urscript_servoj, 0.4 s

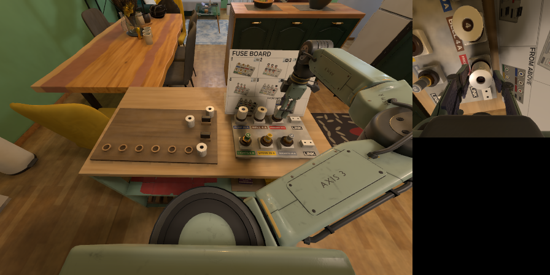R joints 73 109 -99 76 -69 87 103, 723 -341 94, 0 0 -100, 98 -21 0, 50. Torso joints 596. Base. Head 1 53. Camera 230 1 536, 60 1 -80, 1 -100 0
servoj([1.2670, 1.9057, -1.7215, 1.3232, -1.2088, 1.5103, 1.8058])
rq_move(149)
set_torso([0.596])
set_base([0.000, 0.000, 0.0000])
set_head([0.0135, 0.9316])

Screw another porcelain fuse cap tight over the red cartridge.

servoj([1.2720, 1.8497, -1.6499, 1.3197, -1.2783, 1.5632, 0.8946])
